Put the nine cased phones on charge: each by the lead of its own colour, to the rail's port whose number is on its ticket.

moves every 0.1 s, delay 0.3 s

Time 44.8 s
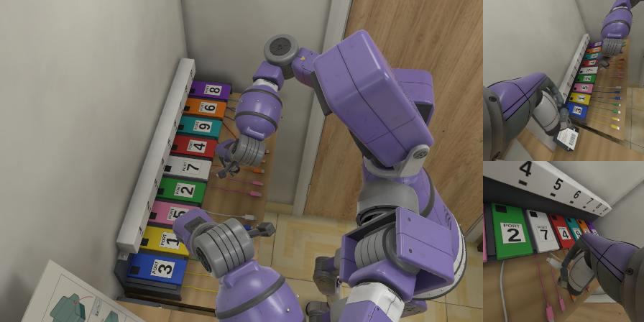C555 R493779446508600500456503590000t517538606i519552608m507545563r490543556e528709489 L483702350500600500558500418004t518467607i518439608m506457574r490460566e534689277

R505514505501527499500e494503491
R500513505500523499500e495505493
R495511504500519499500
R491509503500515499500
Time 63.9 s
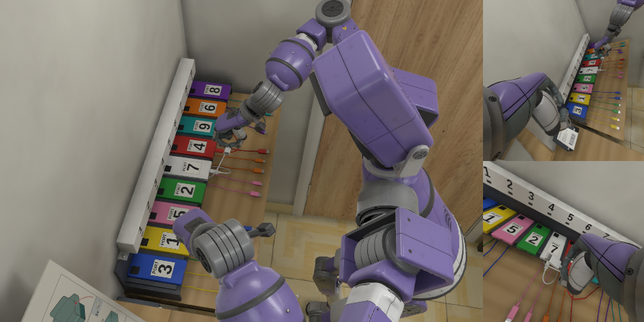C555 R492764457500599486404504528000t518539606i519552607m507544568r490541560e564698514 L483702350500600500558500418004t518467607i518439608m506457574r490460566e534689277

R493502523501532500500t501510494i502491494r500501497e482499493
R493502522501531500500t501512493i502489493m500501498e482500492
R494502521500531500500t501511494i502490494e484500492
R494503522500531500500t501507496i501494496m500500499e483501491
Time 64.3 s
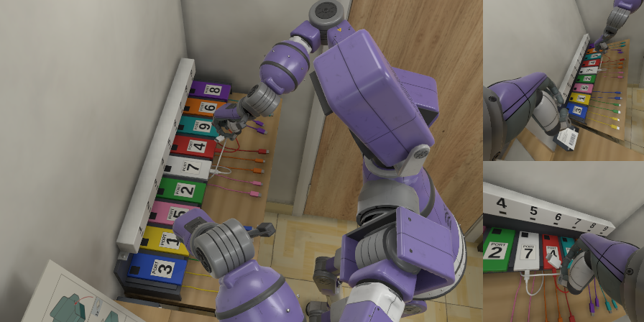C555 R489765467493599488427503569000t518540607i519552608m507544565r490542558e559698512 L483702350500600500558500418004t518467607i518439608m506457574r490460566e534689277

R493504522501531500500i501493496e482498490
R492503521501530500500e481498489
R490502519501528500500t501508496e482499489
R487504515501524500500t501509495i501491495
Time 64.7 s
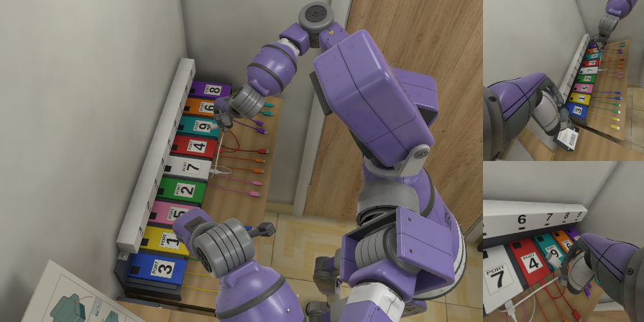C555 R486765477488599493466503594000t518540607i519552608m507545563r490543556e552698509 L483702350500600500558500418004t518467607i518439608m506457574r490460566e534689277

R483502510501519500500t501511493i501490493
R482503507501515500500t501512492i501489492
R483503504500511500500t501514491i501487491
R488502502500507500500t502515490i502486490
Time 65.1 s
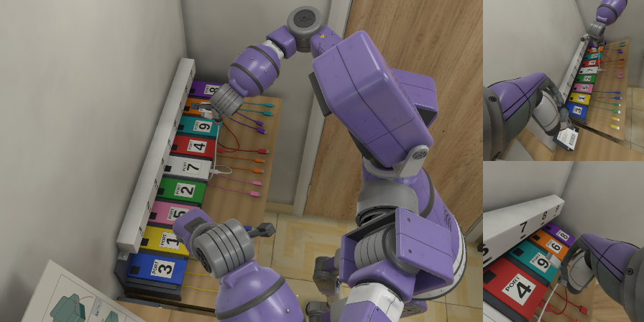C555 R482767485486599499508502600000t518540607i520552608m507545563r490543556e544698504 L483702350500600500558500418004t518467607i518439608m506457574r490460566e534689277

R493501501501504501500t502515490
R497501500t501513492i502488492
R499500500500500500500t501509495i502492495r500500499
Rt501507496i501493496
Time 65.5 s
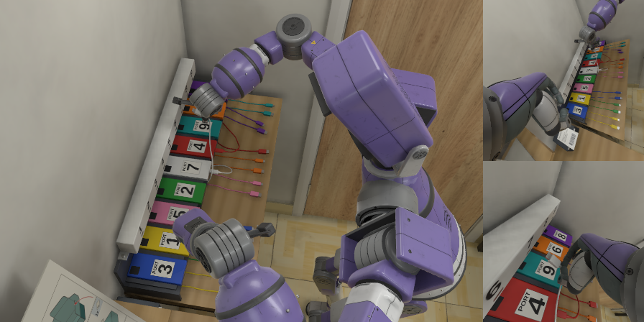C555 R475768487487599502525501597000t518540607i519552608m507545563r490543556e537700499 L483702350500600500558500418004t518467607i518439608m506457574r490460566e534689277

hold
hold
R500500500499499500500
R499501500498498499500
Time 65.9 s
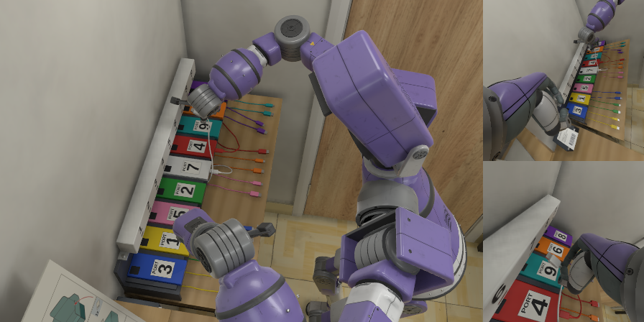C555 R474768488487599503527501596000t517540607i519552608m507545563r490543555e536700498 L483702350500600500558500418004t518467607i518439608m506457574r490460566e534689277

R498501501495495498500
R496502501493493497500
R494501501493493497500
R493501501494494497500
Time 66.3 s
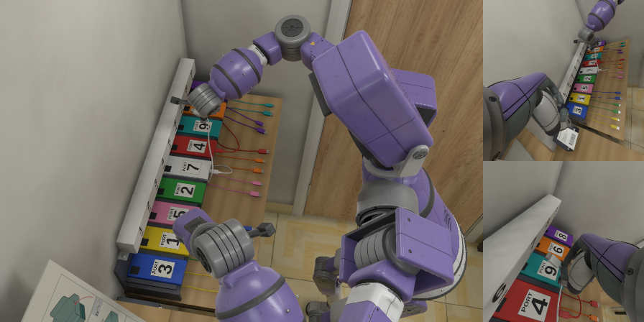C555 R474768487488599500524503597000t517540607i519552608m507545563r490543555e537700499 L483702350500600500558500418004t518467607i518439608m506457574r490460566e534689277

R491501501
R490501501499499499500
R493500501
hold
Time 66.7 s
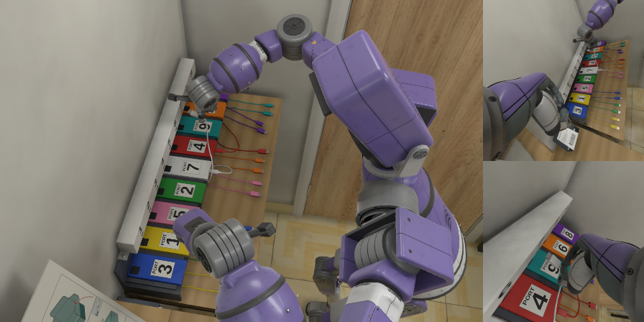C555 R472769488492599490516511598000t517540607i519552608m507545563r490543555e537701499 L483702350500600500558500418004t518467607i518439608m506457574r490460566e534689277

hold
hold
hold
hold
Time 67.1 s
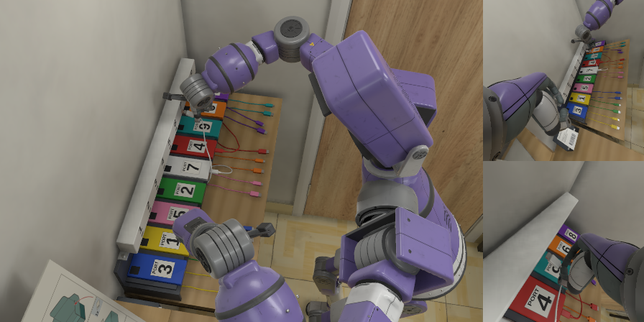C555 R469769488493599489515512598000t517540607i519552608m507545563r490543555e536701498 L483702350500600500558500418004t518467607i518439608m506457574r490460566e534689277

R499500500502500500500
R497500500504500500500
R496500501
R496500501
R498500501
R499500501
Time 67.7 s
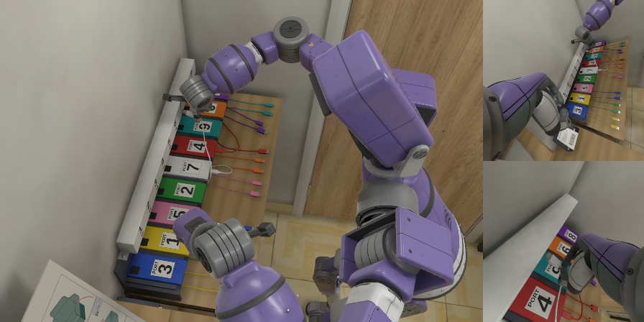C555 R469769488493599492515509598000t517540607i519552608m507545563r490543555e535701497 L483702350500600500558500418004t518467607i518439608m506457574r490460566e534689277

R499500500
R498500498
R498500499e497496497
R498499501t501508495i502492495
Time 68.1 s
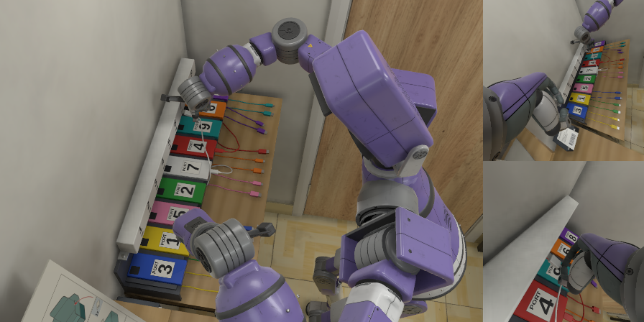C555 R468769489493599493515508598000t517540607i519552608m507545563r490543555e534701496 L483702350500600500558500418004t518467607i518439608m506457574r490460566e534689277

R499497501t501510494i502491494r500500501
R499495500t501511493i502490493
R499494500t502513492i503489492
R499495500t502514491i503487491
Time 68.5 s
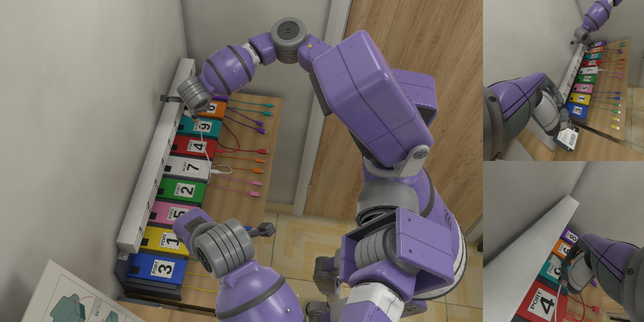C555 R467769488493599493515508598000t517540607i519552608m507545563r490543555e533700496 L483702350500600500558500418004t518467607i518439608m506457574r490460566e534689277

R499495500500500501500t502515490i503486490
R499495500
R499494500
R499495500501501501500
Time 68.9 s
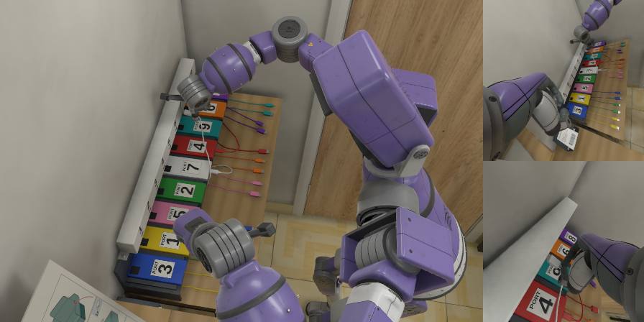C555 R468767488493599492515509598000t517540607i519552608m507545563r490543556e534699496 L483702350500600500558500418004t518467607i518439608m506457574r490460566e534689277

R498497500
R498498501500500500500
hold
hold
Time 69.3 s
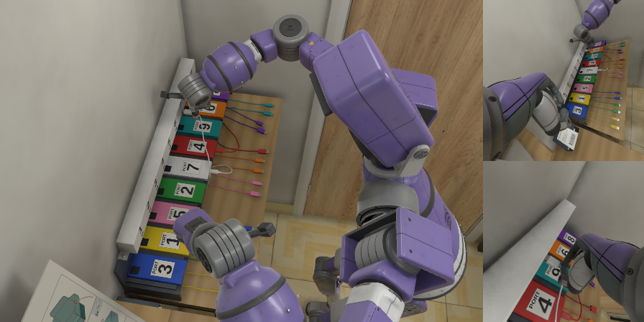C555 R468766488492599493516508598000t517540607i519552608m507545563r490543556e534699496 L483702350500600500558500418004t518467607i518439608m506457574r490460566e534689277

hold
hold
hold
hold
hold
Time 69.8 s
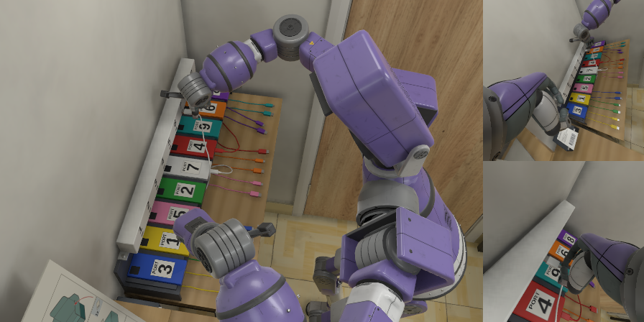C555 R468765488492599493516508598000t517540607i519552608m507545563r490543556e534699496 L483702350500600500558500418004t518467607i518439608m506457574r490460566e534689277

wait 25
R498500500
R497500500500500501500
R495500500
R493499501
R491499501
R490499501
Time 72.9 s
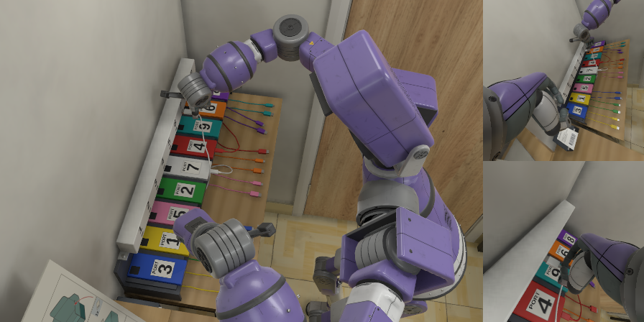C555 R468765488492599493516508598000t517540607i519552608m507545563r490543556e534699496 L483702350500600500558500418004t518467607i518439608m506457574r490460566e534689277

R489499501
R487499501
R486499502
R488500502
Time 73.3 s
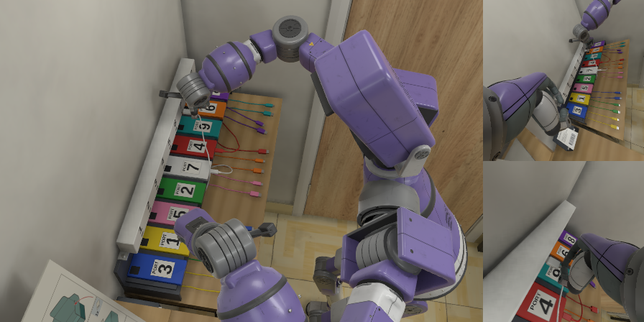C555 R467765489492599493516508598000t517540607i519552608m507545563r490543556e533699496 L484702350500600500558500418004t518467607i518439608m506457574r490460566e534689277

R488500501
R486500501
R485500502
R483500502
